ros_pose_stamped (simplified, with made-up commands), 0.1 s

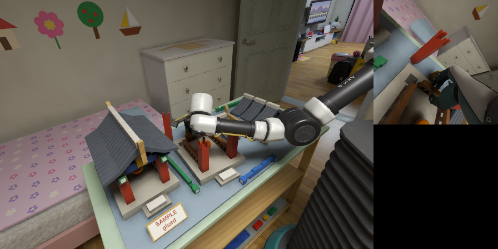R 596 -303 73, -16 -14 -98, 54 -84 3, 20, tips 15 29 124, 24 64 125, 6 64 125, -10 42 58, -22 41 52. Base. Camera 541 341 545, 11 -83 -55, -99 -8 -7
pose: {position: {x: 0.5961, y: -0.3028, z: 0.0735}, orientation: {x: 0.955, y: 0.278, z: -0.097, w: 0.044}}
gripper: {position: 0.0203}
thumb: {thumb_x: 0.0145, thumb_y: 0.0289, thumb_z: 0.1240}
index: {index_x: 0.0238, index_y: 0.0641, index_z: 0.1253}
middle: {middle_x: 0.0061, middle_y: 0.0642, middle_z: 0.1250}
ring: {ring_x: -0.0099, ring_y: 0.0419, ring_z: 0.0576}
little: {little_x: -0.0220, little_y: 0.0412, little_z: 0.0521}
base: {forward: 0.0000, left: 0.0000, turn_left: 0.000}

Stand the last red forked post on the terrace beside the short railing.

pose: {position: {x: 0.5959, y: -0.3027, z: 0.0742}, orientation: {x: 0.955, y: 0.278, z: -0.097, w: 0.044}}
gripper: {position: 0.0246}
thumb: {thumb_x: 0.0146, thumb_y: 0.0266, thumb_z: 0.1240}
index: {index_x: 0.0239, index_y: 0.0668, index_z: 0.1253}
middle: {middle_x: 0.0061, middle_y: 0.0664, middle_z: 0.1250}
ring: {ring_x: -0.0099, ring_y: 0.0407, ring_z: 0.0634}
little: {little_x: -0.0215, little_y: 0.0398, little_z: 0.0570}
